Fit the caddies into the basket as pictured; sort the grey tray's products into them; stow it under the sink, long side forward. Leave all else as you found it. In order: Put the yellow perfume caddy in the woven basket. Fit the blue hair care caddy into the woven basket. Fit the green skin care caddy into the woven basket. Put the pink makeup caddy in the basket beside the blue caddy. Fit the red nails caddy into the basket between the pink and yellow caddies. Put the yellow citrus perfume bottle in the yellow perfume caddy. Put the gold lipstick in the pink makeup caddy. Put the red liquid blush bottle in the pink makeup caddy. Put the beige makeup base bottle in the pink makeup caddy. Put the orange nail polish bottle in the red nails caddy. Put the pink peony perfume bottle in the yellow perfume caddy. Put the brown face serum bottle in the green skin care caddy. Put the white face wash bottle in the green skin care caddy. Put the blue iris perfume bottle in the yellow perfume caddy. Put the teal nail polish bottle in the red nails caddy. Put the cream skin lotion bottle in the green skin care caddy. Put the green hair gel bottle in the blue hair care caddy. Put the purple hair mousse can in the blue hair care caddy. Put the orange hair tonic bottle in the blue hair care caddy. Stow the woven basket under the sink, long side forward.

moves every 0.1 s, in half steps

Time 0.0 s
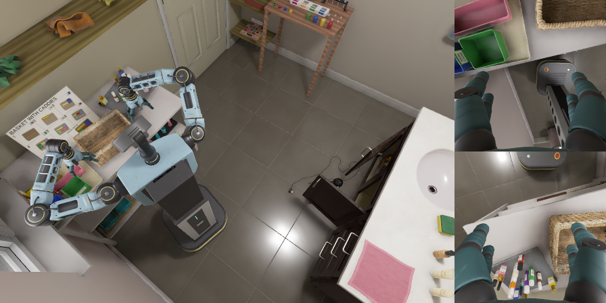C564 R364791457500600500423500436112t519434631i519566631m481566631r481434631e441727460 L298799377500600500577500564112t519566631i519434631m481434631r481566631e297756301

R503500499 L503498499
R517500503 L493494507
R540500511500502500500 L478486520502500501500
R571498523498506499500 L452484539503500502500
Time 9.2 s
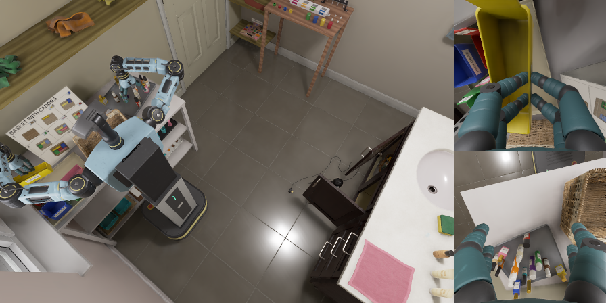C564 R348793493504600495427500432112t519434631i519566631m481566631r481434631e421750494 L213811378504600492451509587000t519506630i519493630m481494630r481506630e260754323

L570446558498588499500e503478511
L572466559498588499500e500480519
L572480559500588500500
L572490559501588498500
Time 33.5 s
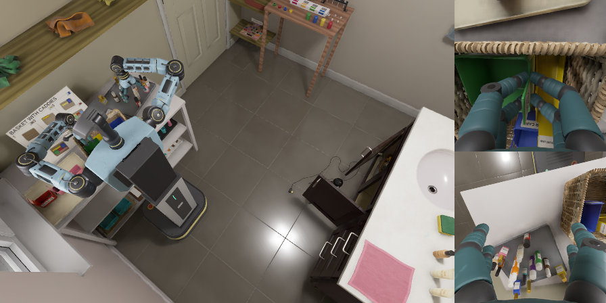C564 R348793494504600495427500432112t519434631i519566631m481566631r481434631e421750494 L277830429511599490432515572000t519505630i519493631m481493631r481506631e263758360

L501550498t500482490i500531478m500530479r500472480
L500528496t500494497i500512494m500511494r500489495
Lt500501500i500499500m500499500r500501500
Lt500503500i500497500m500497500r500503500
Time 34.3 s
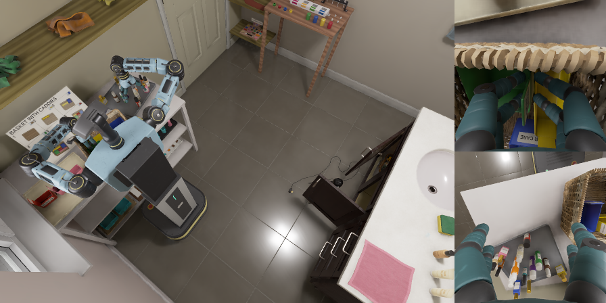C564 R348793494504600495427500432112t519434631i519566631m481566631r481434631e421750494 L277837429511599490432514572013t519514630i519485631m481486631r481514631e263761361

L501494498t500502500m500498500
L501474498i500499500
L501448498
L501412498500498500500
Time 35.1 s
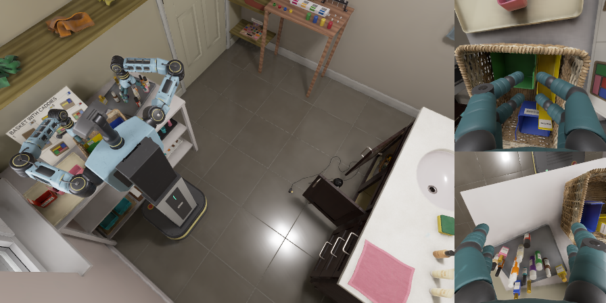C564 R348793494504600495427500432112t519434631i519566631m481566631r481434631e421750494 L275814426510599491431514571017t519516630i519483631m481484631r481516631e262750355

L436466402500492500500
L427490389500490500500
L425498385501490503500
L423500384501490503500
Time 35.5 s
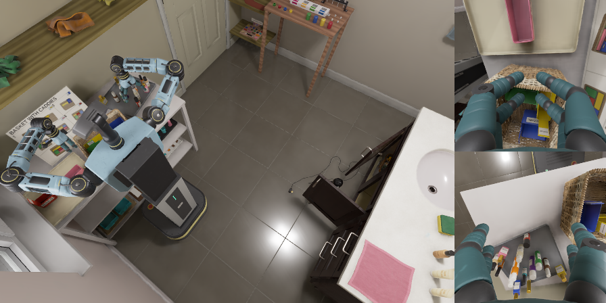C564 R348793493504600495427500432112t519434631i519566631m481566631r481434631e421750494 L262810409510599493426512567017t519516631i519483631m481484631r481516631e260749336

L426502384499490502500
L426504384499490502500
L425508385499490502500e518514410
L427524389499490502500e521520417
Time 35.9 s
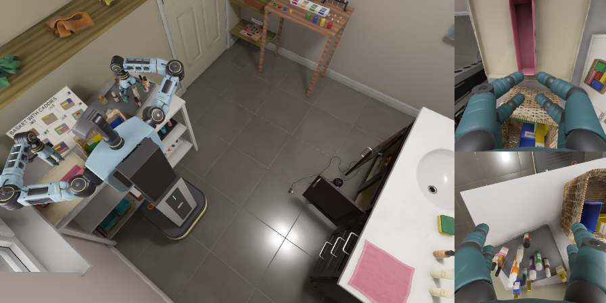C564 R348793493504600495427500432112t519434631i519566631m481566631r481434631e421750494 L249810389510599494422511562017t519516631i519483631m481484631r481516631e262752317

L432546397499492502500e520522433
L445576414499492502500
L458596434499492502500
L476596459
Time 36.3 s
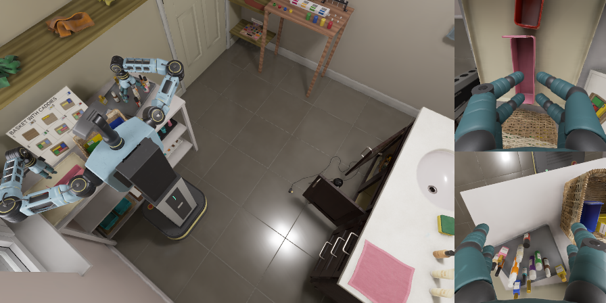C564 R348793493504600495427500432112t519434631i519566631m481566631r481434631e421750494 L238822373510599495419511558017t519516631i519483631m481484631r481516631e265757307

L488580478
L496550491
hold
L501506498501498503500
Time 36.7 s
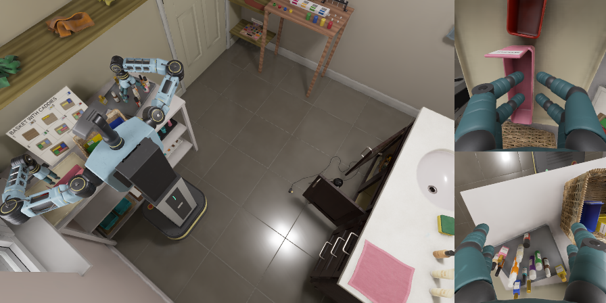C564 R348793493504600495427500432112t519434631i519566631m481566631r481434631e421750494 L237833371510599494419511557017t519516631i519483631m481484631r481516631e265760307

hold
L503498499
L503498499
L503502499
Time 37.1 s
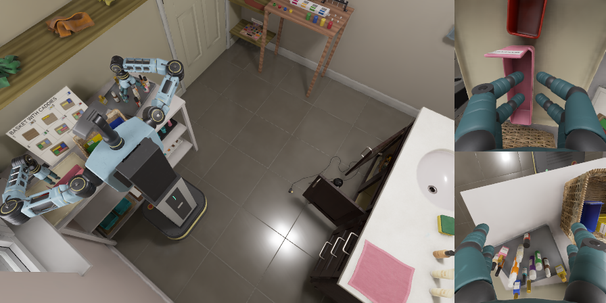C564 R348793493504600495427500432112t519434631i519566631m481566631r481434631e421750494 L237833371509599495418510556017t519516631i519483631m481484631r481516631e265760306

L504520500
L508542503
L506554501499500502500
L504554500t500496500i500506499m500504500r500496500
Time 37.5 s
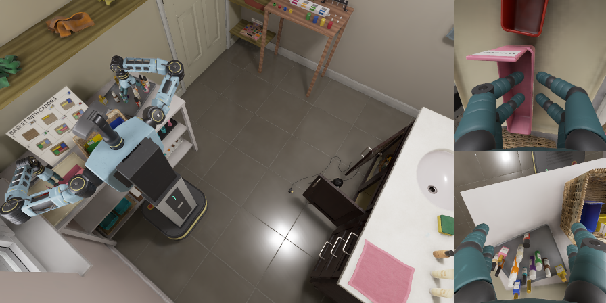C564 R348793493504600495427500432112t519434631i519566631m481566631r481434631e421750494 L237840371509599494418510556016t519516631i519484631m481484631r481516631e264761308

L503538499
Lm500504500r500496500
L501506498t500496500i500504500m500504500r500496500
L501500498i500504500m500504500r500496500
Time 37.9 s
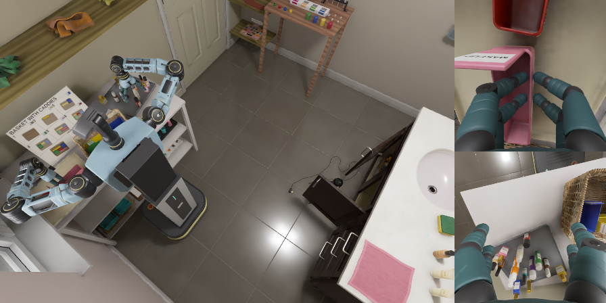C564 R348793493504600495427500432112t519434631i519566631m481566631r481434631e421750494 L237844371508599494418510556005t519511631i519490631m481489631r481511631e264763309

Lt500496500m500504500r500496500
Lt500496500i500504500m500504500r500496500
Lt500496500i500504500m500504500r500495500
L501494498t499500500i500501500m500501500r500499500
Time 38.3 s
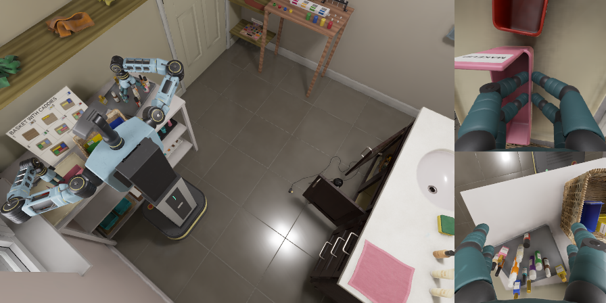C564 R348793493504600495427500432112t519434631i519566631m481566631r481434631e421750494 L237844371508599494418510556000t519508631i519492631m481492631r481508632e264763309

L501476498t500491495i500515492m500515492r500485492
L503450499t500481489i500529481m500529481r500471481
L503416499t500475483i500537471m500537471r500463471
L503388502t500476484r500465472e507466488
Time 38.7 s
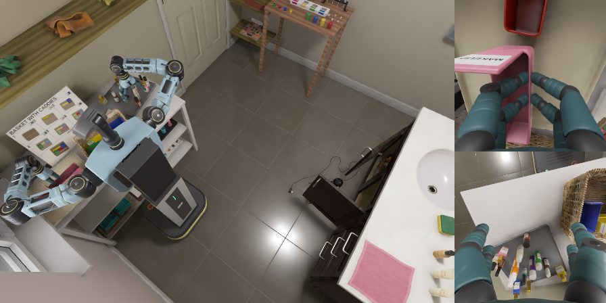C564 R348793493504600495427500432112t519434631i519566631m481566631r481434631e421750494 L237834371508600494418510556000t518506629i519494630m481493630r481506630e264761307

L510374506501502498500t500477485r500465473
L520370517501504498500t500478486
L537378532498506499500
L550390548498506499500
